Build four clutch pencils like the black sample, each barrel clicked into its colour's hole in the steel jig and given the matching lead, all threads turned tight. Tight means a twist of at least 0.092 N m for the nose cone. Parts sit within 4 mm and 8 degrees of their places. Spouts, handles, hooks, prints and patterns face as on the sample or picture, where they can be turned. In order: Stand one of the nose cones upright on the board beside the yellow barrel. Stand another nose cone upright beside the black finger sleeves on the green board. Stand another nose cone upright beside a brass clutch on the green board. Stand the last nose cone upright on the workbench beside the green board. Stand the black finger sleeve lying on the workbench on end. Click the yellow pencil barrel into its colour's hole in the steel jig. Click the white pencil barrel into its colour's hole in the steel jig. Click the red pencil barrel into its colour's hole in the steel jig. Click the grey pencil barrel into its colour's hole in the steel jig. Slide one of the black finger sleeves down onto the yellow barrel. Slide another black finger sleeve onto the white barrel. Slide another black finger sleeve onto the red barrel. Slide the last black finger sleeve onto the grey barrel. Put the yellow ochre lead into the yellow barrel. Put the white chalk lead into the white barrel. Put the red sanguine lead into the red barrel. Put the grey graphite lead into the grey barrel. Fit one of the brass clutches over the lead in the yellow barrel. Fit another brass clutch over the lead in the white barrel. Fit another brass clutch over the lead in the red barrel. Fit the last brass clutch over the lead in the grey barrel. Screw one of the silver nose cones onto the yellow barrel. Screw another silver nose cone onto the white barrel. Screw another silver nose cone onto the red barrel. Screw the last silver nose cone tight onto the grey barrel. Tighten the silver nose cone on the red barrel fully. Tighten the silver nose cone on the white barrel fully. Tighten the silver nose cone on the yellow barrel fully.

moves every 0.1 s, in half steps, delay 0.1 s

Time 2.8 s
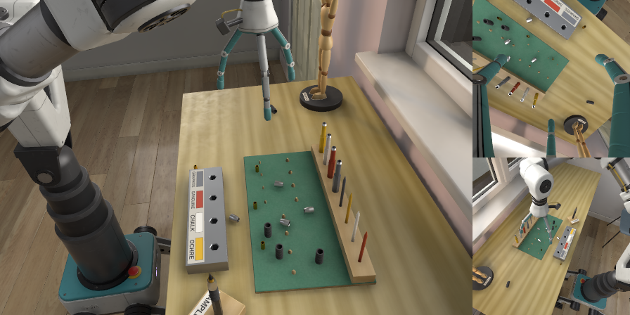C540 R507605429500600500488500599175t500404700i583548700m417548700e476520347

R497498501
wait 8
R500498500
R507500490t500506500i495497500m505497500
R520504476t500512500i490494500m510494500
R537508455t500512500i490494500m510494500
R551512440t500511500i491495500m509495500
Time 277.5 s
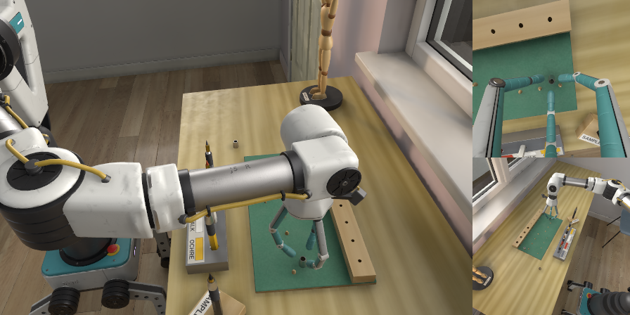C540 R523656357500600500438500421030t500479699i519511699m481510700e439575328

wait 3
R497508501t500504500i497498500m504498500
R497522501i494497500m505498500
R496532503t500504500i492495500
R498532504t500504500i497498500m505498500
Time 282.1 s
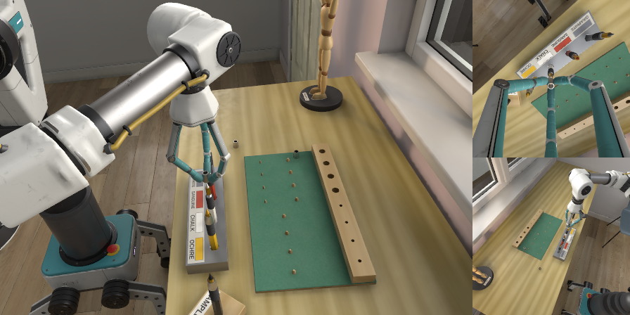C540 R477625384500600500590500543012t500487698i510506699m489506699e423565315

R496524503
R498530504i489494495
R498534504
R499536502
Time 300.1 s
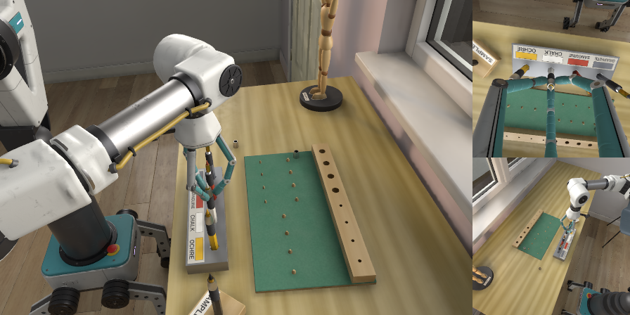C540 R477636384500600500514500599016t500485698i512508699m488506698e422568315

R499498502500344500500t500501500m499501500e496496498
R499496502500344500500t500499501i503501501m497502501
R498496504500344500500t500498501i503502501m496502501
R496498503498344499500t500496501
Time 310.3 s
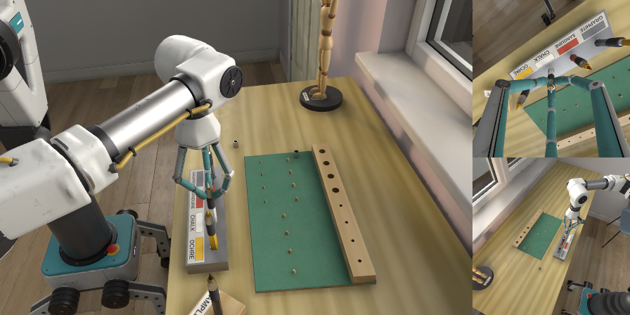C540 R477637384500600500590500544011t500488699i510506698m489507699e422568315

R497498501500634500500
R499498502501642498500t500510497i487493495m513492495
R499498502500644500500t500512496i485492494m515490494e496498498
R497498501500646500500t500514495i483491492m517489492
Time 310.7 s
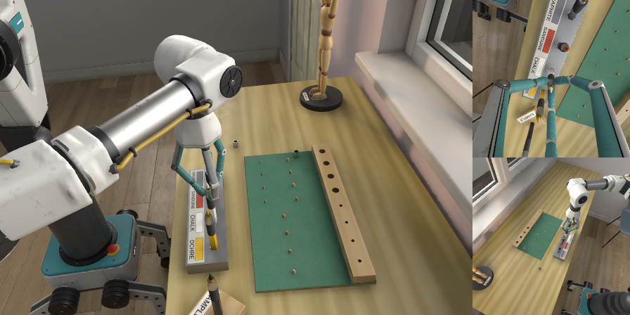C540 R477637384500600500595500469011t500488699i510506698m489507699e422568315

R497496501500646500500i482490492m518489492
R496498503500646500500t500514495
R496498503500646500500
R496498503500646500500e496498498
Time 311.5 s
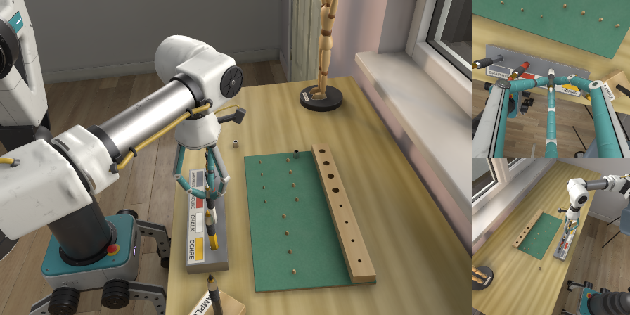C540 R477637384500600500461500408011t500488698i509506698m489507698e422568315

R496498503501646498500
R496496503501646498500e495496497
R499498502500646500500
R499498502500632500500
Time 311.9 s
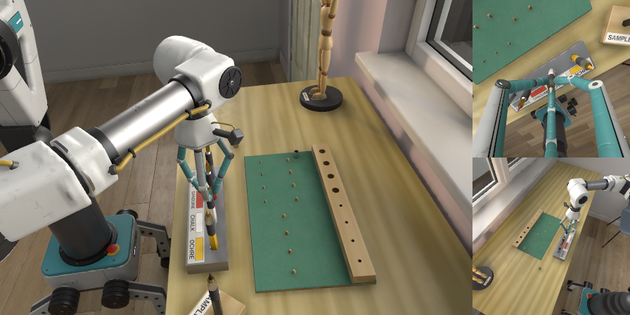C540 R477637384500600500406500467011t500488698i510506698m489507698e422568315

R499498502500604500500
R497498501500580500500
R497496501500564500500t500509497i488493495m511492495
R499496502500558500500
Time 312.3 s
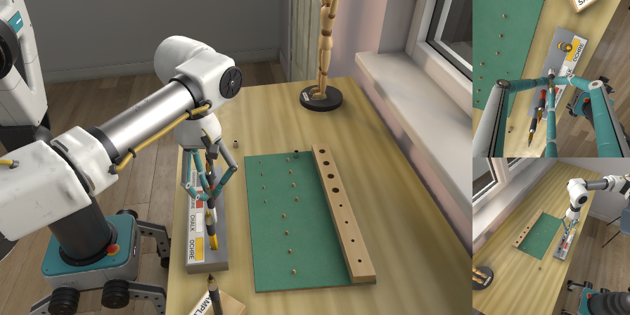C540 R477637384500600500402500519011t500488698i510505698m489507698e422568315

R499498502500556500500
R498498504500556500500t500509497i488494495m511491495
R496498503500556500500
R496498503500556500500
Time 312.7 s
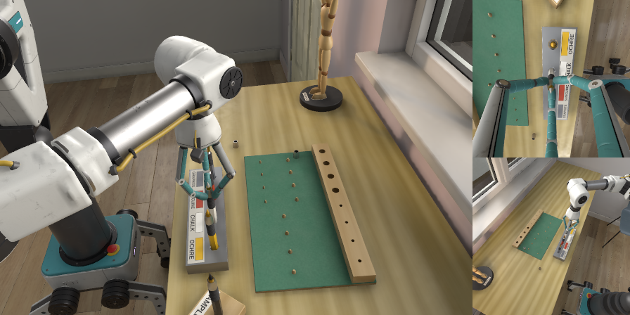C540 R477637384500600500413500549011t500488699i510504698m490508698e422569315

R497498501500556500500i487497495m510489495e496494498
R499498502500558500500
R499498502500558500500
R499498502500556500500
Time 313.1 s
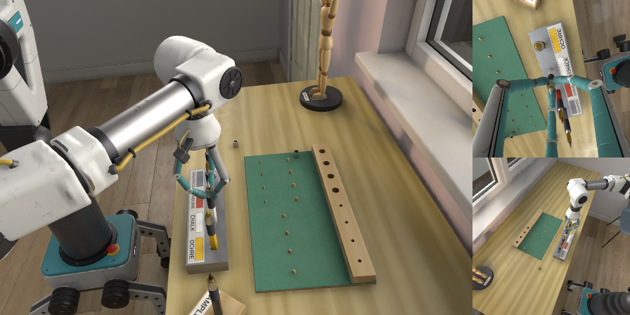C540 R477637384500600500433500575011t500488699i510504698m490508698e422568315

R497498501498556499500
R497498501498550499500i485498495m510487494
R497498501500488500500t500510497i484498495m511485494
Ri483498494
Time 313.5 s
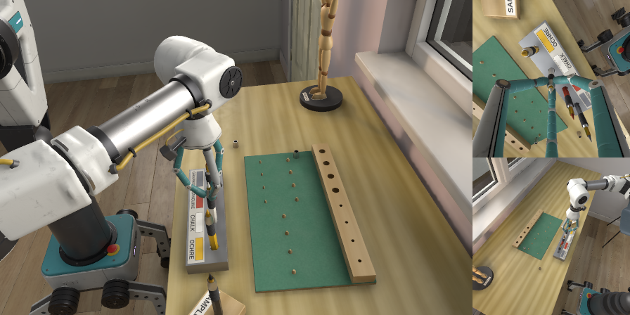C540 R477637384500600500452500588011t500488699i510505698m489507698e422568315

Ri484497494m511487494
hold
Ri485495494m513490494
Rt500506498i491497497m508494497
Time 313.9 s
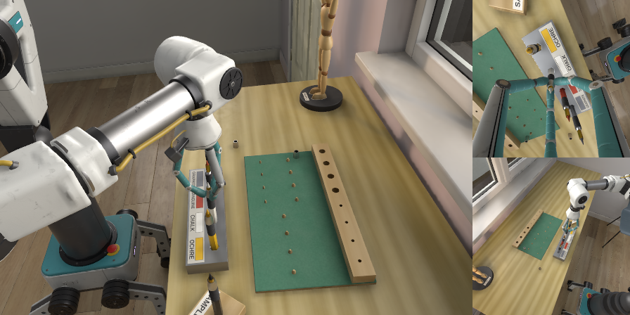C540 R477637384500600500442500581012t500488699i509506698m488506699e422568315

R498496504t500501500i499499500m502499500
Rt500499500i501500500m499500500
Rt500498500i501501500m499500500
Rt500498500i501502500m498500500
Rt500498500i501502500m498501500
Rt500497500i503502500m497502500
Rt500496500i503502500
Ri504502500m498502500
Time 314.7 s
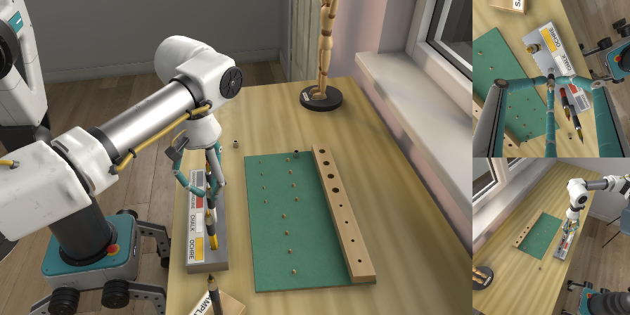C540 R477637384500600500442500581020t500483699i513508698m484508699e422568315

Rt500498501i503501501
Rm499502501
Rt500499500i502500501
R499490502t500498499i502501500m498501500
R497474501t500498500m499501500
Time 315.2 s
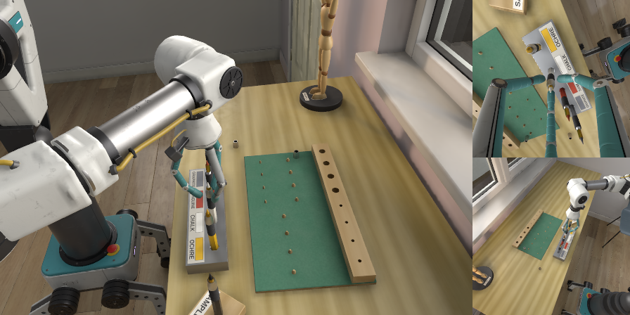C540 R477637384500600500442500581027t500480700i517510699m482510700e422568315

R498450504500496500500
R499424511500490500500
R502414528500472500500
R506428558500444500500e547480531
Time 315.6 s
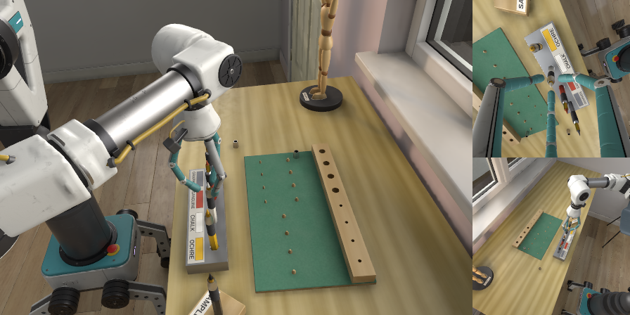C540 R477629385500600500439500579030t500478700i519511699m482511700e424566316

R511454585500416500500e566488547
R513480604498398499500e576492558
R515496609498390499500
R514506611500388500500
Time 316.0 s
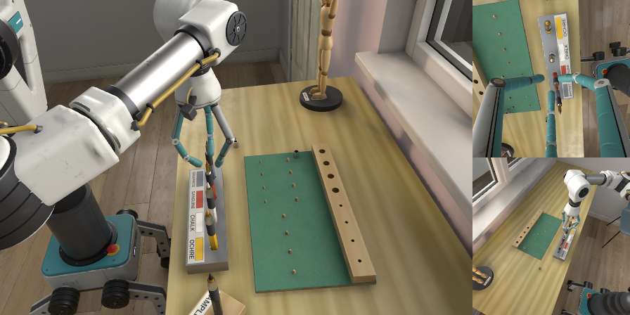C540 R479622398500600500410500544030t500478700i519511699m482511700e436564325

R512514610500386500500
R512518610501386498500
R512522610501388498500
R512524610501388498500e559510577
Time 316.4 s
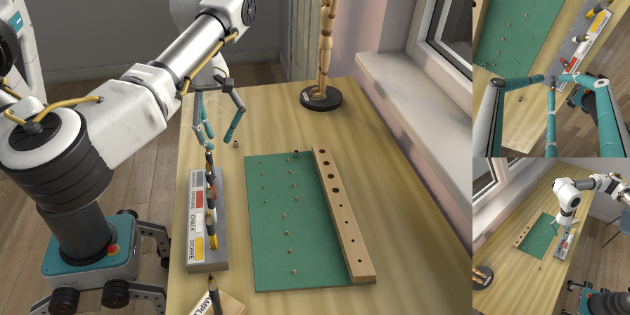C540 R482624416500600500402500480030t500478700i519511699m482511700e448566338

R515528609500388500500e555510579
R515534609500388500500e552512582
R513540608502388501500
R513550608503388499500
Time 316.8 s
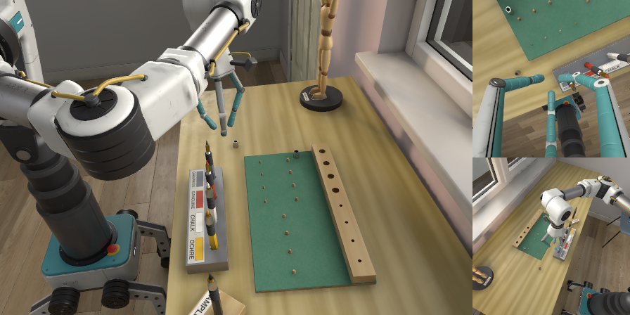C540 R485629434500600499433499426030t500478700i519511699m482511700e458567353

R514562606503390499500
R512576601501394498500
R510588591501406498500
R506598571501426498500
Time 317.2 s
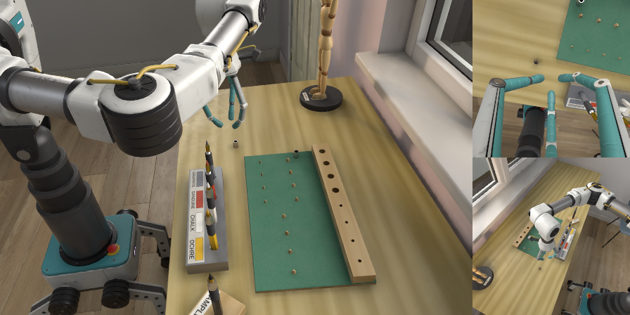C540 R487640451499600500488500401030t500478700i519511699m482511700e464573367

R505594551501448498500
R501582529501470498500
R499558515
R500532504501494498500
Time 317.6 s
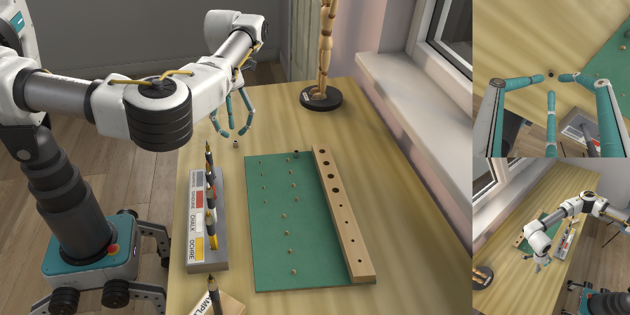C540 R488655459500600500517500402030t500478700i519511699m482511700e465580374

hold
R497502501
hold
hold
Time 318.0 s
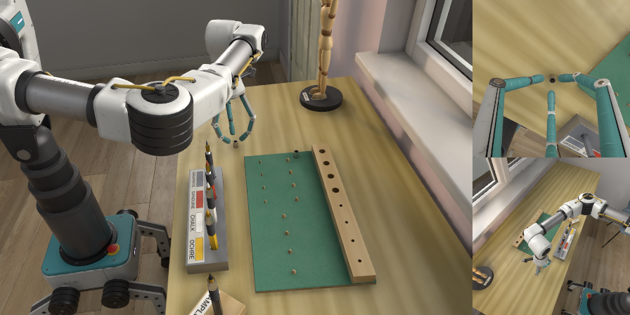C540 R488658459500600500519500402030t500478700i519511699m482511700e465581373

hold
R499498502
R499502502t500505500i497498500m504498500
R500516500i496498500
R500526500t500506500m504497500
R501534498t500506500i496498500m504497500
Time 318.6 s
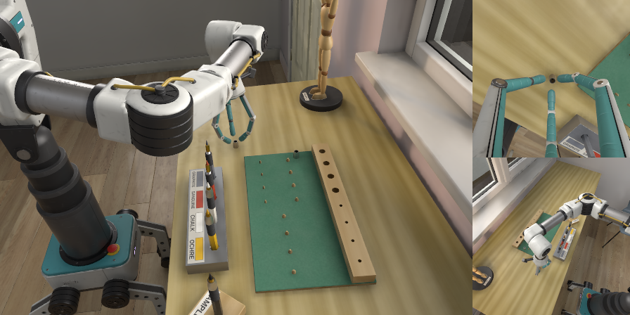C540 R488660459500600500519500402022t500483700i516509699m485509700e464582374

R502530501i496498500m504497500
Ri496498500
R499508502t500503499i497498499m504498499
Rt500508497i493495497m509495496
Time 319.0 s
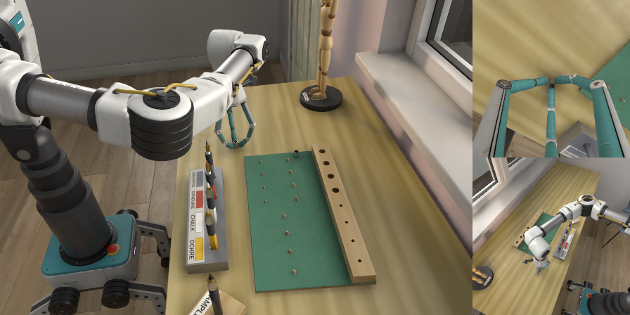C540 R489664459500600500519500402014t500487700i512508699m488507700e464584374

Ri492495497
hold
Rt500508497i490495496m510494496
Rt500509497i489494496
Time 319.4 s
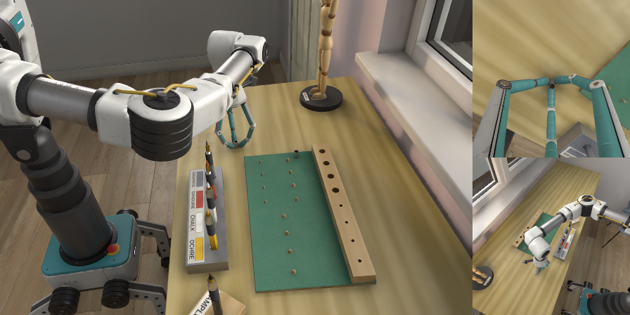C540 R489664459500600500519500402012t500489699i512507699m489506699e464584374

Rm511493496
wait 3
R497500501
R498502499
hold
hold
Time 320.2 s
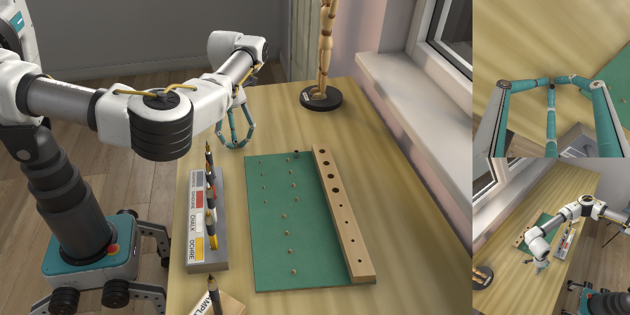C540 R489665459500600500519500402011t500489699i512507699m489506699e464584374

hold
R499484502
R497464501
R497434496500496500500
R495410491500490500500
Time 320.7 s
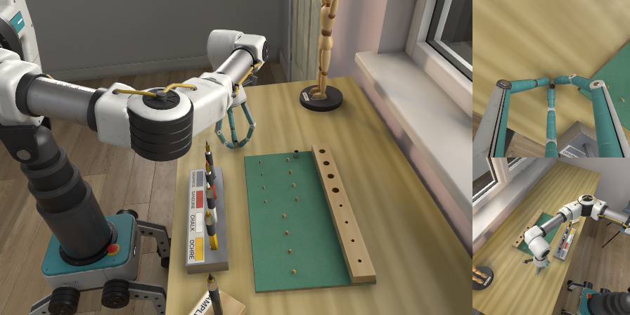C540 R489662459500600500519500402011t500489699i512507699m489506699e464582373

R494390480500478500500
R490382466500464500500
R485382448500446500500
R482390431499430502500
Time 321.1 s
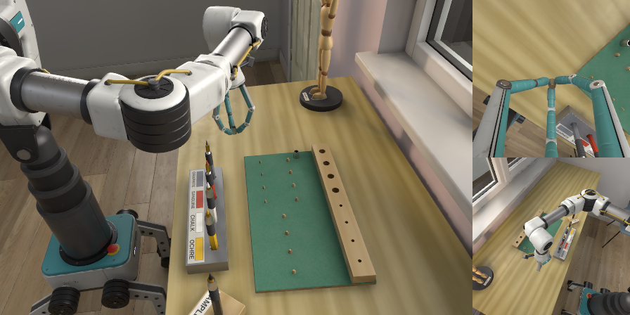C540 R488645455500600500532500405011t500489699i512507699m489506699e464573367

R478406416499414502500
R478422407499404502500
R475442399498398499500e455470408
R474456397498394499500
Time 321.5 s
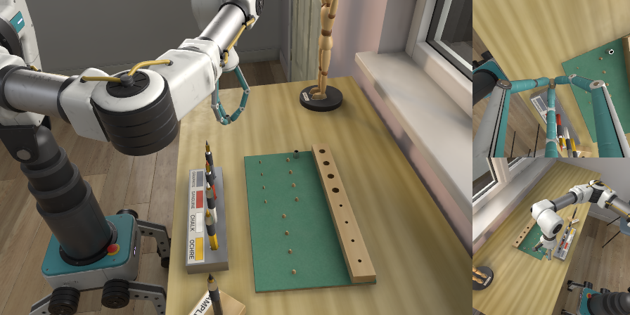C540 R485630441500600501573500431011t500489699i512507699m489506699e459566354

R474466397498392499500
R474474397499392502500
R476480398499392502500
R476482398497394501500
